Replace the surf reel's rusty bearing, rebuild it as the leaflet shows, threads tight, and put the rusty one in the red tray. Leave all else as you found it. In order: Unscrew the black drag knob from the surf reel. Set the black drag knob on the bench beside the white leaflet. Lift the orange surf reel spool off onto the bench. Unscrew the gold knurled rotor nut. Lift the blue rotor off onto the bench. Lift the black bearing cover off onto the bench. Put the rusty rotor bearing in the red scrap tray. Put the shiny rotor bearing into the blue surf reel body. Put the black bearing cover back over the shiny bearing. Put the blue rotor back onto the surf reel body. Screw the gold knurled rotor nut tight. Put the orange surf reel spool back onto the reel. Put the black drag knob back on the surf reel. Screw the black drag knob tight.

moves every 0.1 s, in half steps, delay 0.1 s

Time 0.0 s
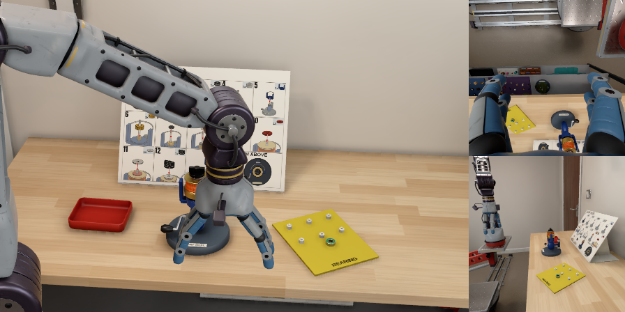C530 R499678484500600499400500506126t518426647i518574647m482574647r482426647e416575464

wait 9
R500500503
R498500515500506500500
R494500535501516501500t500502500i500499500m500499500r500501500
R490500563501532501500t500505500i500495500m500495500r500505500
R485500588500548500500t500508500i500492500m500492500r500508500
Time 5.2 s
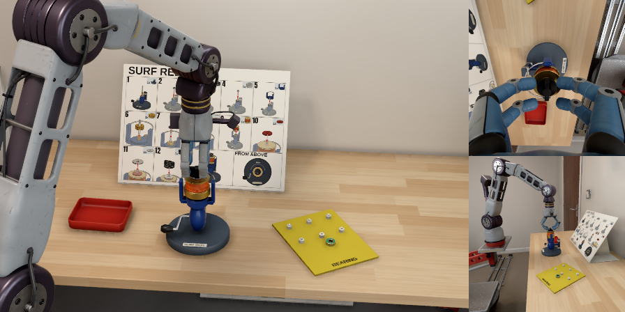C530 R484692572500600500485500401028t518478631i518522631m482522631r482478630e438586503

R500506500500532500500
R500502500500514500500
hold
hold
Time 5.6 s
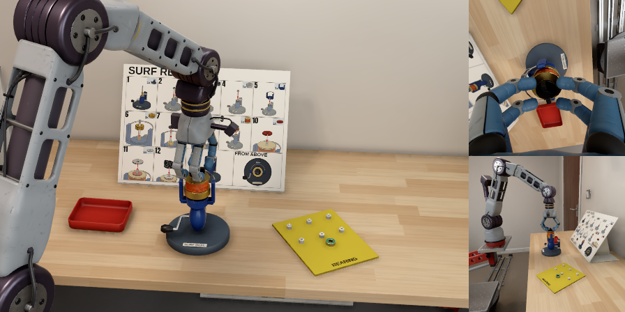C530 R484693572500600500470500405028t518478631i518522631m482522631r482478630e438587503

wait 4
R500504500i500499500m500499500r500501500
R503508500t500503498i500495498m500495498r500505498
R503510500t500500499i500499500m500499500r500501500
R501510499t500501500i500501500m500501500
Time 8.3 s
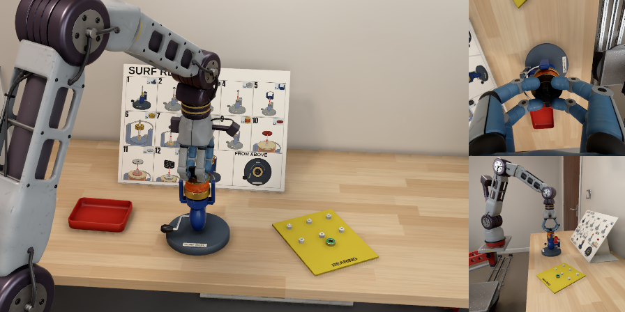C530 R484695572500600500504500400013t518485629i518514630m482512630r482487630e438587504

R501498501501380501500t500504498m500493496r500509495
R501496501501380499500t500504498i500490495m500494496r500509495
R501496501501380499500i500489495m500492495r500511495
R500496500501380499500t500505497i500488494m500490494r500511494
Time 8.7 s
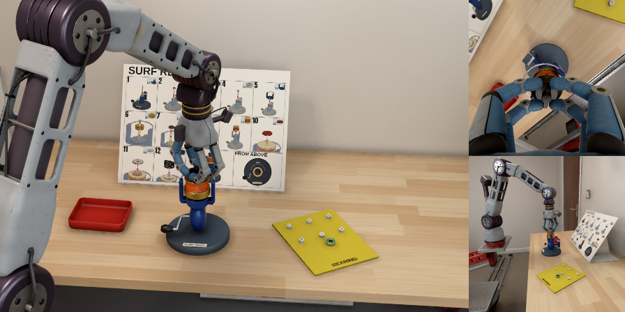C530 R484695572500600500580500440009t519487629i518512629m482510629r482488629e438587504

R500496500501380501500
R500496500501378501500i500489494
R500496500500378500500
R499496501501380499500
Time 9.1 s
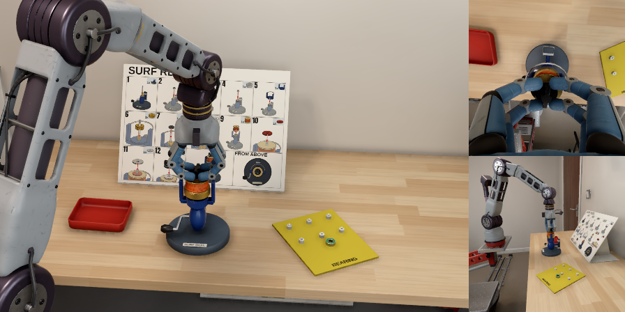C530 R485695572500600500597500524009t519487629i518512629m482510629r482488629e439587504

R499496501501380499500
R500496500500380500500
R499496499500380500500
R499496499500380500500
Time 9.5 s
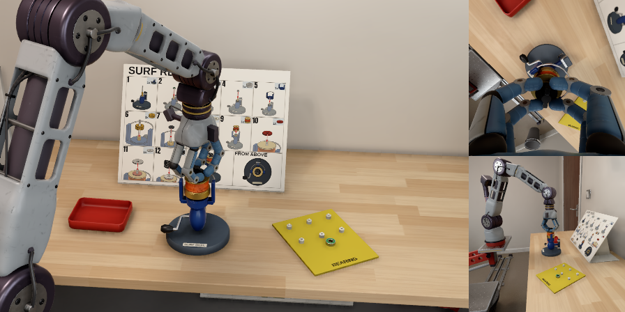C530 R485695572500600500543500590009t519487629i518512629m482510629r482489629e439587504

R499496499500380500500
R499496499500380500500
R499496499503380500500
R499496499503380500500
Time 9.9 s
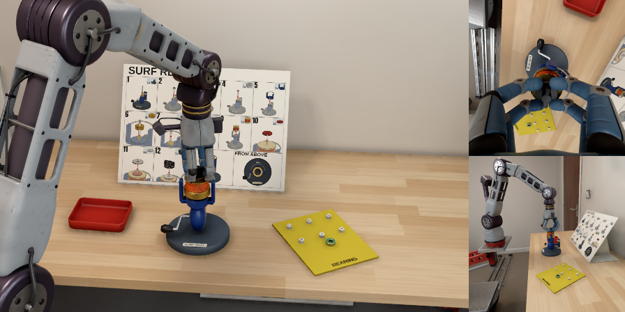C530 R484695572500600500457500590008t519487629i518512629m482510629r482489629e439587504

R499496499500380500500
R499496499499380499500
R500496497501380499500
R501496499503380500500
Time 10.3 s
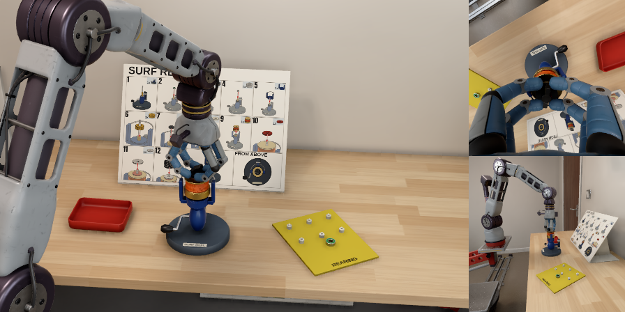C530 R484694572500600500406500534008t519487629i518511629m482510629r482489629e439587504

R501496499501380499500
R500496500501380499500
R500496500500388500500i500492495m500493495r500508495
R500496500500428500500t500501500i500497499m500498499r500503499
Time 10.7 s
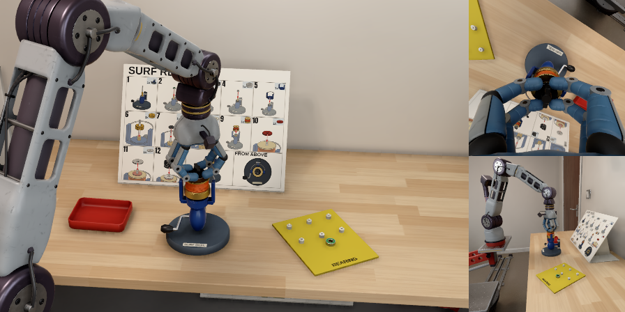C530 R484694572500600500414500450008t519487629i518512629m482510629r482489629e438587504

R501496499501470499500t500499500i500500501m500501500r500500501
Ri500501500r500499500
R500498500500498500500t500499499m500501499
Rt500499499i500500499m500501499r500499499
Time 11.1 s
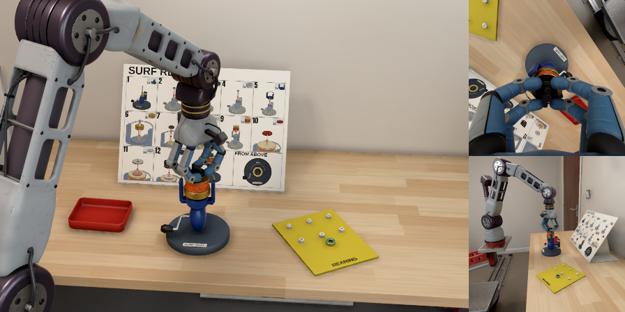C530 R484694572500600500428500431012t519486630i518514630m482512630r482487630e438587504

Rt500497499i500502499m500503499r500497499
Rt500493501i500506500m500509500r500493500
Rt500492501i500508500m500510500r500491500
Rt500496501i500507500m500509500
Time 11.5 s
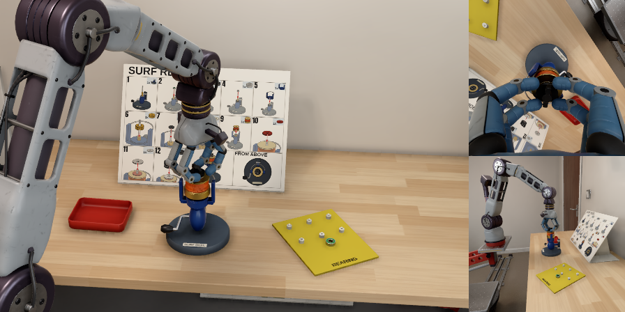C530 R484694572500600500428500431023t519479630i518519630m482519630r482481630e438587503

R500500500501504501500t500500501i500502501m500503501r500498501
R500500500501540501500m500499501
R501502499499588501500t500501500
R501502499499614501500i500499500
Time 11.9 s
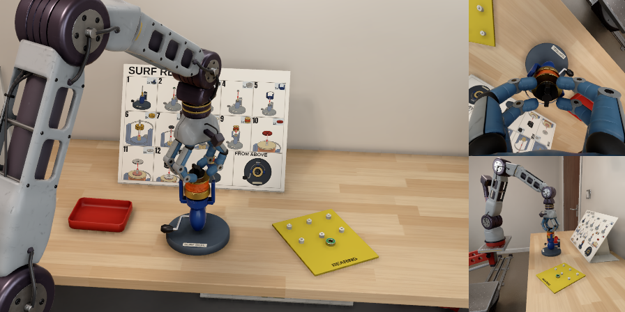C530 R484694572500600500410500457026t519479631i518521631m482521631r482479631e438587503

R500500500499620501500
R500500500499620501500
R500500500497620500500
R500500500497622500500
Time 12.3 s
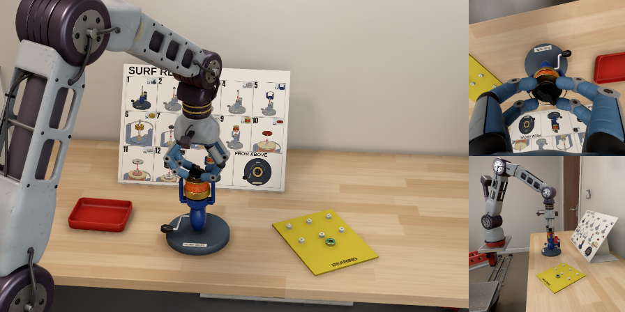C530 R484694572500600500409500542026t519479630i518521631m482520631r482479631e439587504

R500500500500622500500
R500500500500620500500
R500500500499620501500
R500500500499622501500
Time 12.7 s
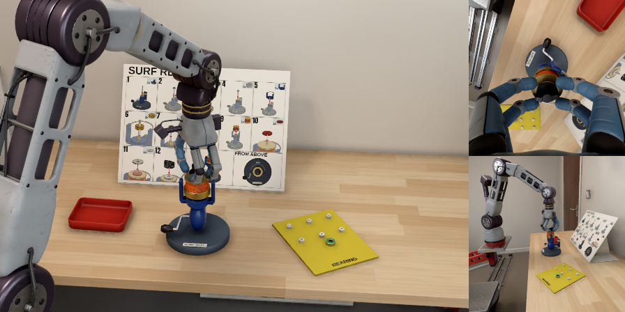C530 R484694572500600500476500597025t519479630i518521631m482520631r482479631e438587504

R500500500500622500500
R500500500500620500500
R500500500499620501500
R500500500499622501500
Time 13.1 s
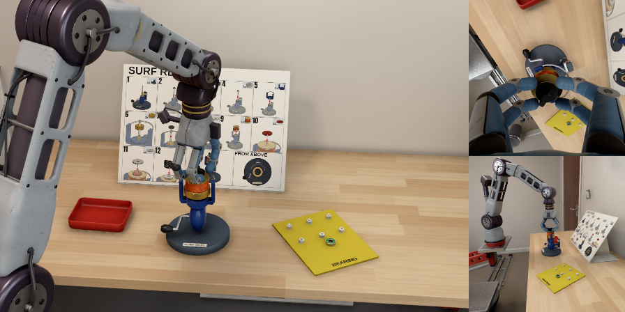C530 R484694572500600500561500579025t519479630i518521631m482520631r482479631e438587503

R500500500499622501500
R500500500499620501500
R500500500499620499500
R500500500499620499500
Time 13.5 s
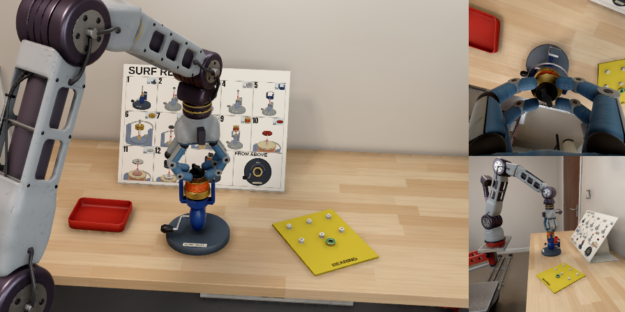C530 R484694572500600500600500502025t519479630i518521631m482520631r482479631e439587504

R500500500500620500500
R500500500499622501500
R499500499499622501500
R500500500500620500500
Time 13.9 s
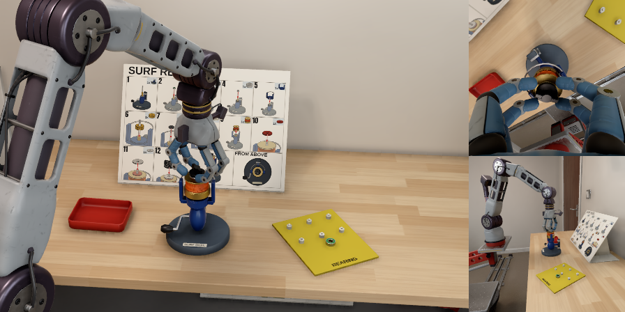C530 R484694572500600500572500431025t519479630i518521631m482520631r482479631e439587504

R500500500500620500500i500499500m500499500r500501500
R500500500499622501500t500504500i500495500m500495500r500505500
R500500500499618501500
R500500500497580500500t500504500i500495500m500495500r500505500
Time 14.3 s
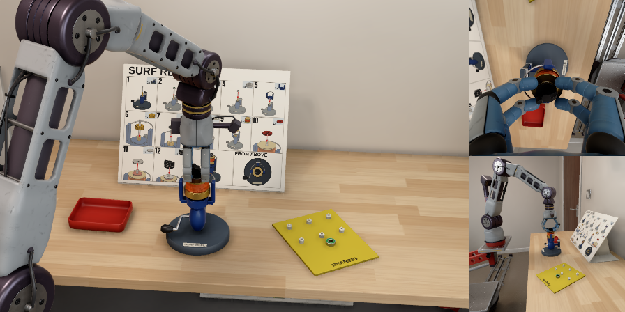C530 R484694572500600500481500402019t519482630i518517631m482517631r482483631e438587503

R500500500500534500500t500503500i500495500m500495500r500505500
Rt500503500i500495500m500495500r500501500
R500500500500500500500t500503500i500500499m500499500r500499500
Rt500504500i500501499
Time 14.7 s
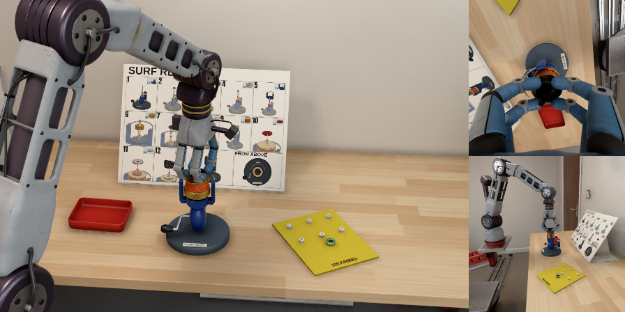C530 R484694572500600500467500406013t519485631i518514631m482514631r482484631e438587503

R500500500500496500500t500500499i500497498m500497498r500504498
R500500500500460500500t500501498i500492497m500493496r500507497
R500500500500414500500t500501498i500491497m500492496r500508497
R500500500501386499500t500502498
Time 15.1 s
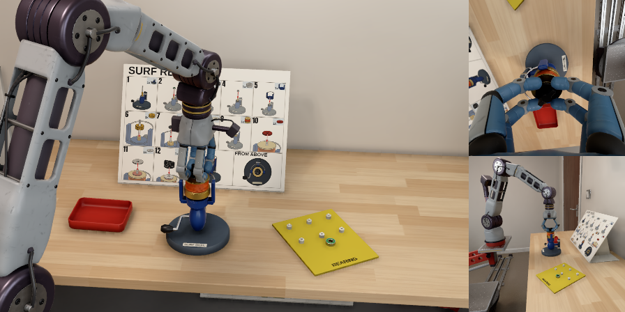C530 R484694572500600500497500400011t519486630i518513630m482512630r482486630e439587504

R500498500501380499500t500503498m500493497r500507497
R500498500501380499500i500493496r500508496
R500498503500380500500t500504498i500492496m500493496
R499498501500378500500
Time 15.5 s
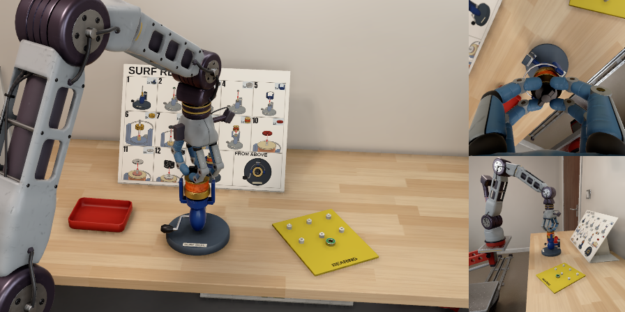C530 R484694572500600500575500434010t519486630i518512630m482511630r482486630e438587504

R499498501501378499500
R500498500503380500500
R500498500500380500500
R500498500500380500500
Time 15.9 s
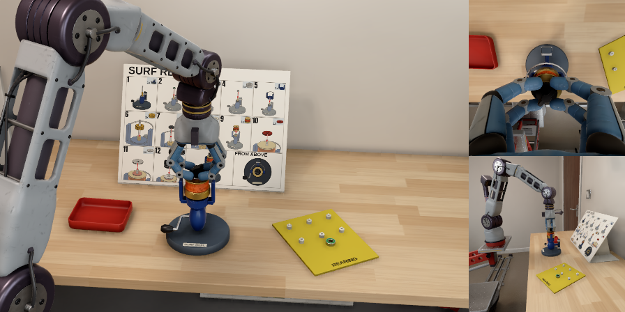C530 R485694572500600500600500506010t519487630i518512630m482511630r482486630e438587503

R497498500500380500500
R499498499503380500500
R499498499503378500500
R499498499500378500500
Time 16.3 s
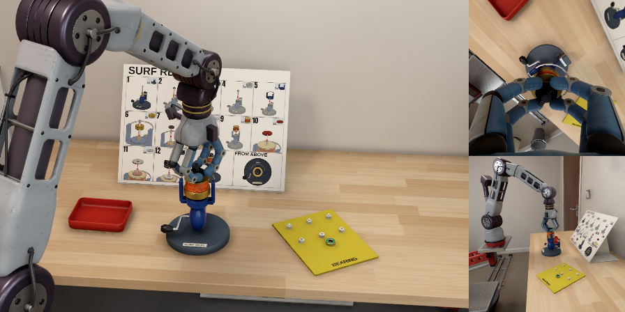C530 R484694572500600501558500582010t519487630i518513630m482511630r482486630e438587503

R499498499500380500500
R499498499501380499500
R499498499501380499500
R499498499500378500500
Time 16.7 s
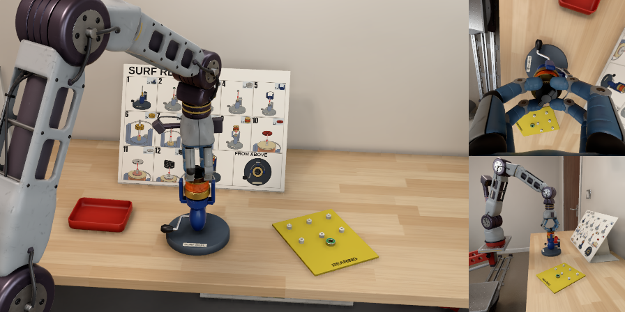C530 R484694572500600500463500593010t519487630i518512630m482511630r482486630e438587503

R501498499500378500500
R501498499501380499500
R501498499501380499500
R500498500501380499500
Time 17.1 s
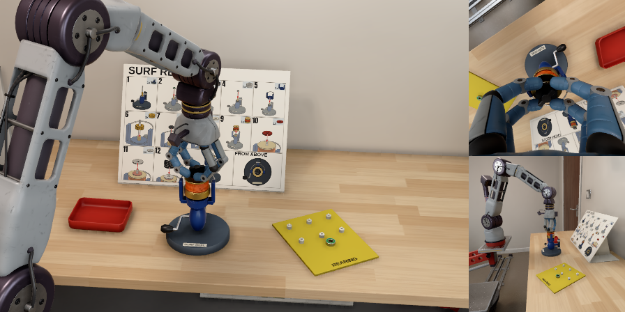C530 R484694572500600500408500539010t519487630i518512630m482511630r482486630e438587504

R500498500500380500500
R500498500500378500500
R501498499503382500500i500493497m500494497r500507497
R501498499503418500500t500501499i500497499m500498499r500503499
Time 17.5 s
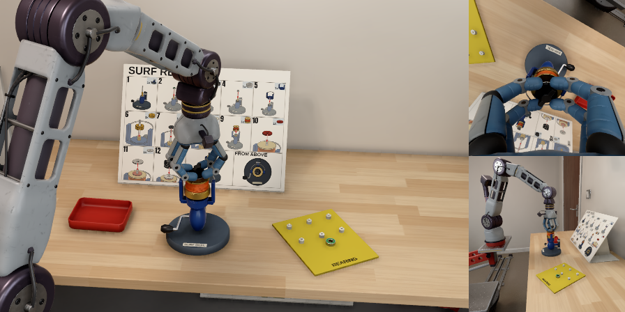C530 R484694572500600500412500453010t519487630i518512630m482511630r482486630e438587504

R501498501500462500500t500499500i500500501m500501500r500500501
Ri500501500r500499500
Rt500499500
R500500500t500499500i500500499m500500499r500499499
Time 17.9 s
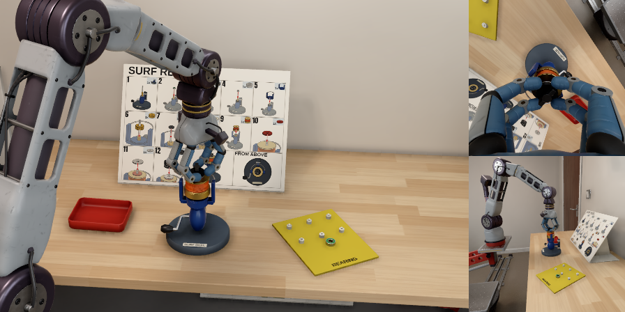C530 R484694572500600500427500431014t519485630i518515631m482514631r482485630e438587503

R500500500500500500500t500497500i500502499m500502499r500498499
Rt500493500i500506499m500507499r500493499
Ri500507499m500508499r500493500
Rt500497501i500506500m500507500r500496501
R500500500500514500500i500502501m500502501r500500501
R500500500500560500500
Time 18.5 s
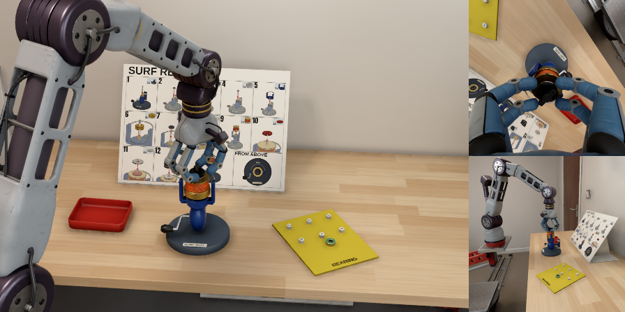C530 R484694572500600500427500431026t519479630i518521630m482521630r482479630e438587503

R500500500500600500500i500499500
R500500500499618501500i500499500
R500500500499620501500
R500500500499622501500
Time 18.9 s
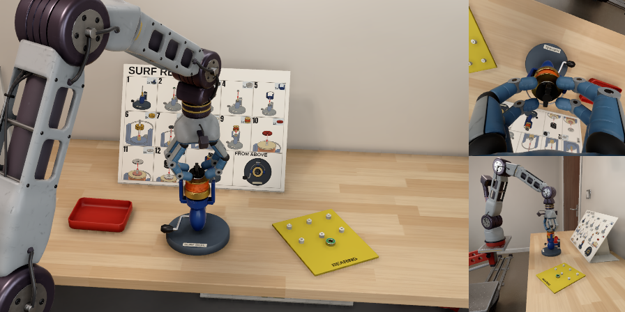C530 R484694572500600500400500497026t519480631i518521631m482521631r482480631e438587503

R499500499500622500500
R500500500500620500500
R500500500499620501500
R500500500499622501500
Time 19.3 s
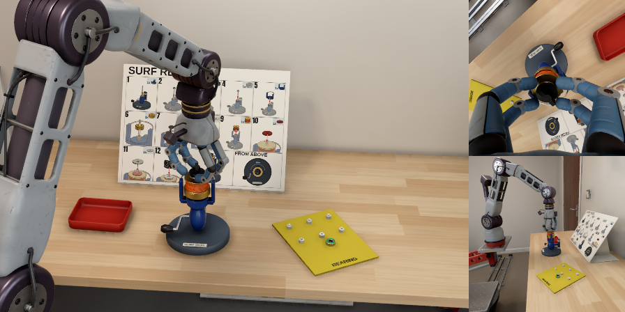C530 R484694572500600501435500576025t519480631i518521631m482521631r482480631e438587503

R500500500499622501500
R500500500499620501500
R501502499499620501500
R500500500500622500500
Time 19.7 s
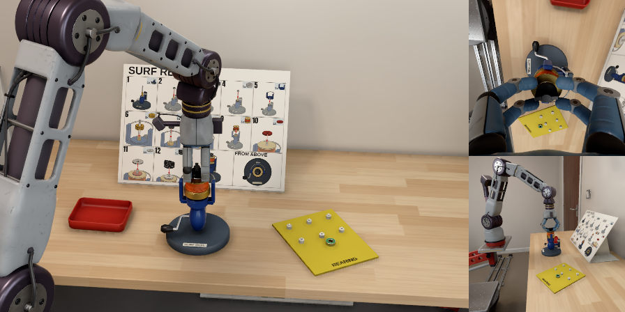C530 R484694572500600500519500598025t519480631i518521631m482521631r482480631e438587503

R500500500499622499500
R500500500499620501500
R500500500499620501500
R500500500500622500500
